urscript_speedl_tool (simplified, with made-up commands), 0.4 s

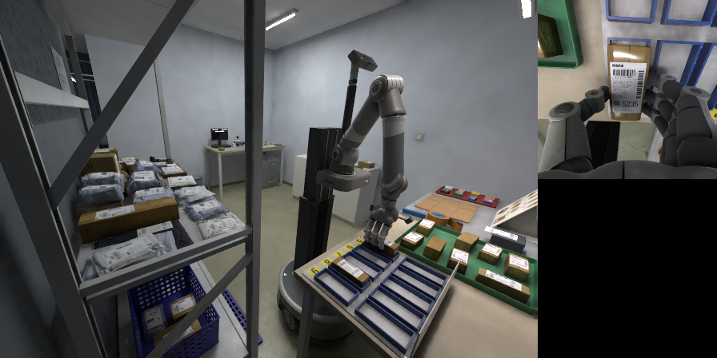R 525 526 773, 0 100 1, -80 0 -60, 53, tips 0 -40 176, 30 37 178, 0 37 178, -30 37 178. Base. Camera 1434, 1 31 95, 100 -3 0

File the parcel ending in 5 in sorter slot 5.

speedl(in_tool([0.000, 0.000, 0.027, 0.00, 0.00, 0.00]), a=5)
rq_move(191)
set_thumb([0.000, 0.000, 0.000])
set_index([0.000, 0.000, 0.000])
set_middle([0.000, 0.000, 0.000])
set_ring([0.000, 0.000, 0.000])
set_base([0.000, 0.000, 0.000])
